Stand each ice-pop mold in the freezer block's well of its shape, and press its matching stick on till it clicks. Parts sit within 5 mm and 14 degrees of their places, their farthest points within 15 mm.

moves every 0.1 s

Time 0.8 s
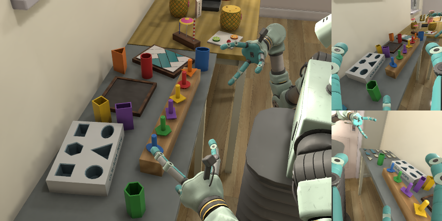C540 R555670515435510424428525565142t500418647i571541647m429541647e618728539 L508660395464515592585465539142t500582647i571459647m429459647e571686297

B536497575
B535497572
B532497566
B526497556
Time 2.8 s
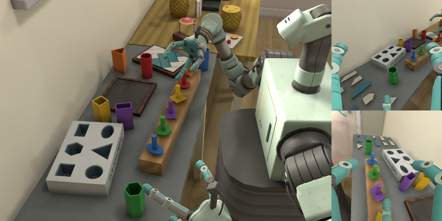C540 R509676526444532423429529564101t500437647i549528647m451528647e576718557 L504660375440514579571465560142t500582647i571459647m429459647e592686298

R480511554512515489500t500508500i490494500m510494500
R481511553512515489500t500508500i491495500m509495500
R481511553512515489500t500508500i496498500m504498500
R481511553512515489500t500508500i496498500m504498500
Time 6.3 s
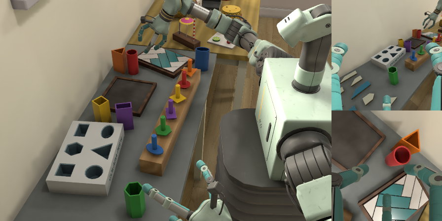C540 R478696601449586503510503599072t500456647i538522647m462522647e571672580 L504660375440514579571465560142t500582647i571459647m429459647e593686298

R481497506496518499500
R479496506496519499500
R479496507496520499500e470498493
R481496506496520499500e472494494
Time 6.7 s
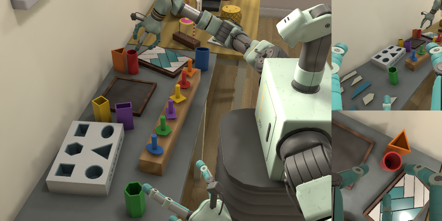C540 R470696604452587509533508594072t500456647i538522647m462522647e561672578 L504660375440514579571465561142t500582647i571459647m429459647e593686298

R483497506496520499500e475492494
R485499505496518499500e478492494
R488501504497516499500e482492495
R493503503498512499500
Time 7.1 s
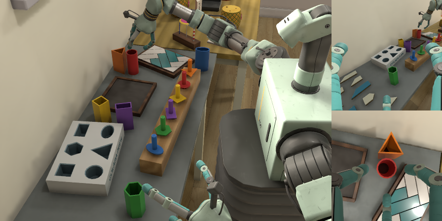C540 R465696606457589515552511584072t500456647i538522647m462522647e553669576 L504660375440514579571465560142t500582647i571459647m429459647e593686298

R497503501499508500500
R499502500
hold
R501499499
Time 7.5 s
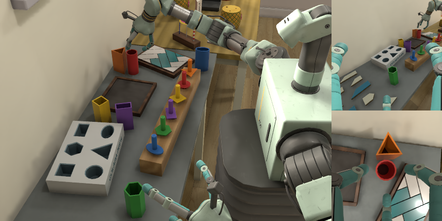C540 R464697606457589517557512582072t500456647i538522647m462522647e552669576 L505660375440514579571465560142t500582647i571459647m429459647e593686298

R502498499500500500500
hold
R501499500
R500503500
R498508501e498498500
R496516501e497499500
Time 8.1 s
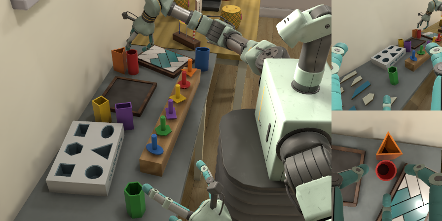C540 R463698606457589517557512582072t500456647i538522647m462522647e552669575 L504660375440514579571465560142t500582647i571459647m429459647e593686298

R495521503e496504498
R495524502499500500500
R495524502
R495520502
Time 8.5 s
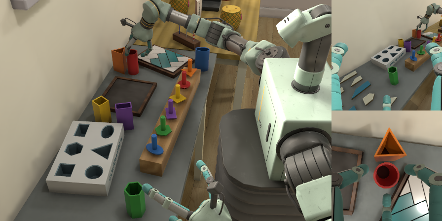C540 R461706607458589516557512581072t500456647i538522647m462522647e551671575 L504660375440514579571465560142t500582647i571459647m429459647e593686298

R496515501
R499508500
hold
hold
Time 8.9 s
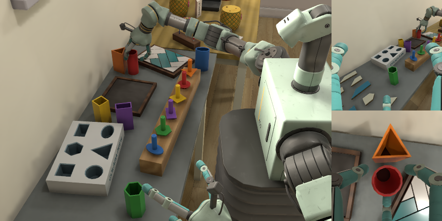C540 R460711607458589516557512581072t500456647i538522647m462522647e550673574 L504660375440514579571465560142t500582647i571459647m429459647e593686298

hold
hold
R500499500t500505500i496497500m504497500
R500500500501500500500
Rt500505500i496497500m504497500
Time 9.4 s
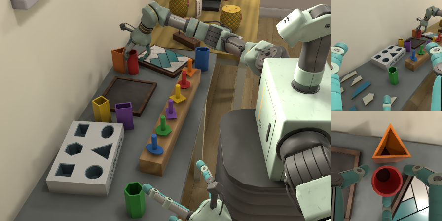C540 R460711608458589516557512582066t500459647i535521647m465520647e549673574 L504660375440514579571465560142t500582647i571459647m429459647e593686298

Rt500505500i495497500m505497500
Rt500505500i495497500m505497500
Rt500505500i495497500m505497500
Rt500505500i495497500m505497500
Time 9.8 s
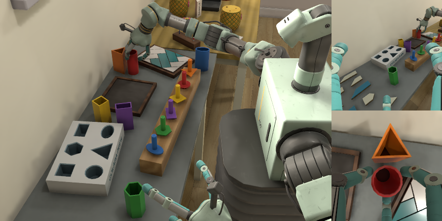C540 R460711608458589517557512582054t500465647i530517647m470517647e550673574 L504660375440514579571465560142t500582647i571459647m429459647e593686298

Rt500505500i495497500m505497500
Rt500502499i497498499m503498499
R501498499t500507498i491495497m509495497
R501492499t500512496i485491494m515491494
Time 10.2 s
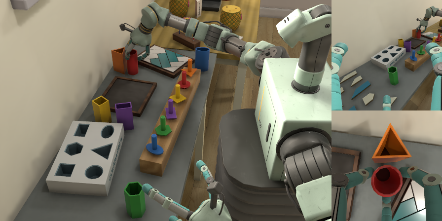C540 R460711608458589517557512582049t500467647i528516647m472516647e550673574 L504660375440514579571465560142t500582647i571459647m429459647e593686298

R501484499t500514495i483490493m517490493
R501468499500499500500
R501454499t500513496
R501442497500498499500
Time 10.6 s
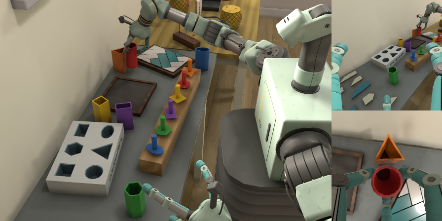C540 R460700607458589516556512582048t500468646i527516646m472516646e548669574 L504660375440514579571465560142t500582647i571459647m429459647e593686298

R501437493500498499500e489464499
R499441479500497499500e493467499
R497449465500497500500e495471500
R496465450500497500500e497482500
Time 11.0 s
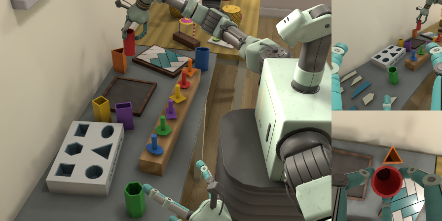C540 R459683602458590515554511584048t500468646i527516646m472516646e546658574 L504660375440514579571465560142t500582647i571459647m429459647e593687298

R495477441500497500500
R494490436500497499500
R494497434499497499500
R494500434499497499500
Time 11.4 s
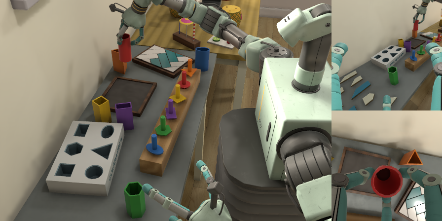C540 R457677577458590513551511586048t500468646i527516646m472516646e545656574 L504660375440514579571465560142t500582647i571459647m429459647e593686298

R494501434499497500500
R494501434499497500500e482499491
R494501434499497500500
R494500435500497499500i485489494
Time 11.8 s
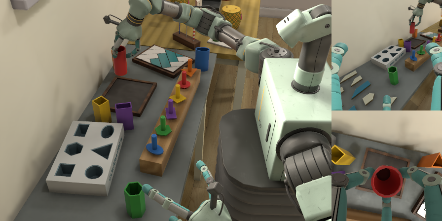C540 R454678554458590512548511587048t500468646i527516646m472516646e539656571 L504660375440514579571464560142t500582647i571459647m429459647e593686298

R494500434500497499500e473492483 Le499499499
R494501434e471491480
R494501435499498500500e473489480
R495501435499497500500e470489476
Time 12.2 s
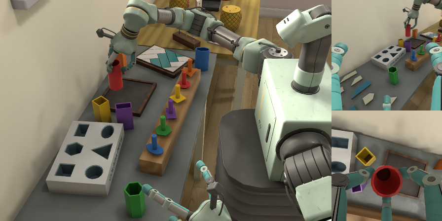C540 R451679531458590511545511589048t500468646i527516646m473516646e530653564 L504660375440514579571465560142t500582647i571459647m429459647e593687298

R495500435499497500500e469487473
R495501435500497499500e467489469
R494501435499497499500e467488466
R494501435499497500500e468489464
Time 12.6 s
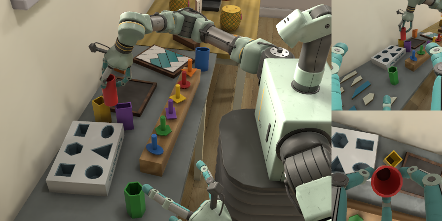C540 R449680508459591509542510590048t500468646i527516646m473516646e519648554 L504660375440514579571465560142t500582647i571459647m429459647e593686298

R494501435499497500500
R494501435e469489457
R494501435500497500500e471489455
R494501436
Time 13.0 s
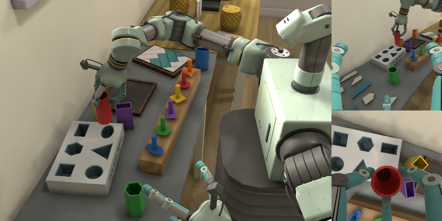C540 R446681484459591507539510591048t500468646i527516646m473516646e508644540 L504660375440514579571464560142t500582647i571459647m429459647e593686298

R495501436499497500500
R495501436499497499500
R495502436e480491446
R495505437500497500500
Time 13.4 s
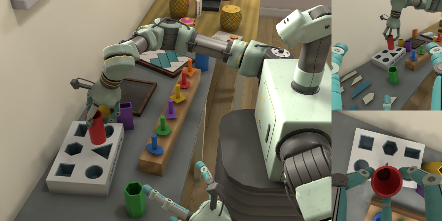C540 R444682461460591506537510592048t500468646i527516646m473516646e500642522 L504660375440514579571464560142t500582647i571459647m429459647e593687298

R495510441500497500500
R496521453
R498530467499498500500
R499530483499498500500e496516487
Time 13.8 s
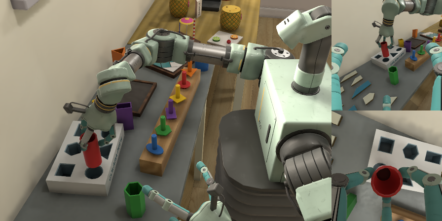C540 R442690444460591505534510593048t500468646i527516646m473516646e495643506 L504660374440514579571464560142t500582647i571459647m429459647e593686298

R501523494
R501512500
hold
hold
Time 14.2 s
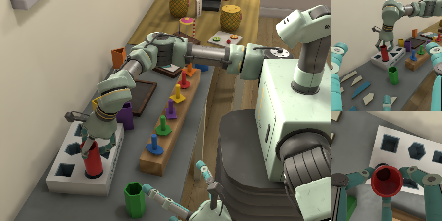C540 R442695444460592504533511594048t500468646i527516646m473516646e495646505 L504660375440514579571465560142t500582647i571459647m429459647e593686298

hold
hold
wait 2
R501498503
R501499504
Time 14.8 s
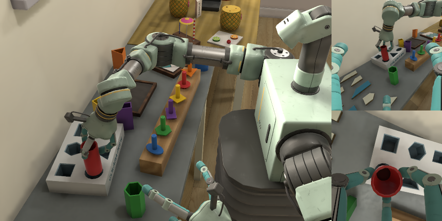C540 R442695444460592504533511594048t500468646i527516646m473516646e495646506 L504660375440514579571464560142t500582647i571459647m429459647e593686298

hold
hold
hold
R501501500500501501500
R500505499500502502500
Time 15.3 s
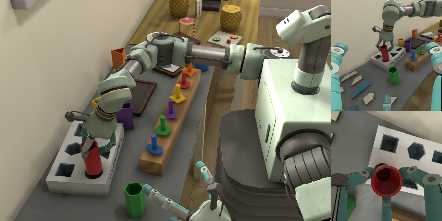C540 R442695444460591504533511594048t500468646i527516646m473516646e495646506 L504660375440514579571465560142t500582647i571459647m429459647e593686298

R501511499
R501516500
R501522500e499512498
R501527501e499511498
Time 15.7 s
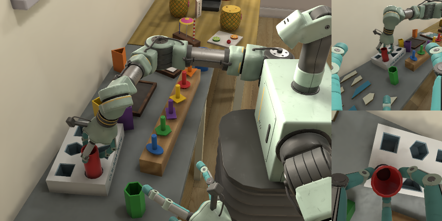C540 R442701444458591505535511593048t500468646i527516646m473516646e494650506 L504660375440514579571464560142t500582647i571459647m429459647e593686298

R501526501
R502521501
R502512501499500500500
hold
